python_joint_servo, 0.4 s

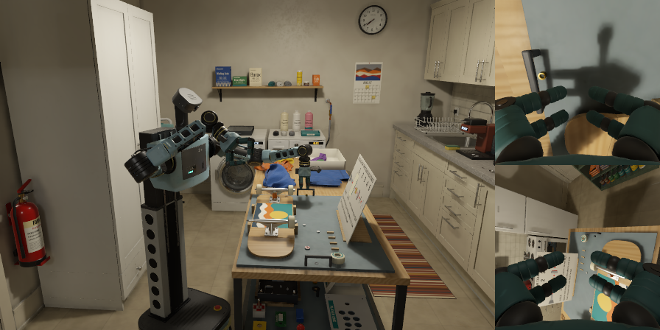R joints 111 59 -74 115 -109 86 33, 541 -227 392, 79 0 -61, -57 -36 -74, 30, tips 19 -23 109, 19 23 109, -19 23 109, -19 -23 109. L joints 47 52 -27 74 63 -103 117, 526 435 66, 4 -9 -99, 39 -92 10, 24, tips 19 20 109, 19 -20 109, -19 -20 109, -19 20 109. Torso joints 692. Base. Camera 1164 -1394 738, -46 85 -26, 88 47 -1
right.servo_j([1.937, 1.037, -1.288, 2.012, -1.901, 1.507, 0.573])
right.gripper.move(0.030)
right.move_thumb(0.019, -0.023, 0.109)
right.move_index(0.019, 0.023, 0.109)
right.move_middle(-0.019, 0.023, 0.109)
right.move_ring(-0.019, -0.023, 0.109)
left.servo_j([0.824, 0.915, -0.477, 1.288, 1.102, -1.797, 2.042])
left.gripper.move(0.024)
left.move_thumb(0.019, 0.020, 0.109)
left.move_index(0.019, -0.020, 0.109)
left.move_middle(-0.019, -0.020, 0.109)
left.move_ring(-0.019, 0.020, 0.109)
torso.move(0.692)
base.move(0.000, 0.000, 0.000)

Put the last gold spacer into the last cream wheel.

right.move_thumb(0.019, -0.023, 0.108)
right.move_middle(-0.019, 0.023, 0.110)
left.servo_j([0.773, 0.989, -0.437, 1.260, 1.135, -1.772, 1.960])
